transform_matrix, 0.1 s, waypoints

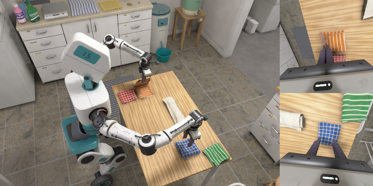R 498 -484 886, -1 0 -100, -12 -99 0, 51. L 490 100 902, 2 16 -99, -12 -98 -16, 2. Base. Camera -67 -938 2077, 30 59 -75, 89 -45 1
right matrix: 0.993 -0.121 -0.005 0.498 -0.121 -0.993 0.001 -0.484 -0.005 -0.001 -1.000 0.886; gripper: 0.051
left matrix: 0.993 -0.116 0.017 0.490 -0.117 -0.980 0.159 0.100 -0.001 -0.160 -0.987 0.902; gripper: 0.002
base: 0.000 0.000 0.000

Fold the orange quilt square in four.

right matrix: 0.994 -0.112 -0.005 0.497 -0.112 -0.994 -0.001 -0.484 -0.005 0.001 -1.000 0.887
left matrix: 0.993 -0.112 0.034 0.481 -0.117 -0.955 0.273 0.060 0.002 -0.275 -0.961 0.882; gripper: 0.000
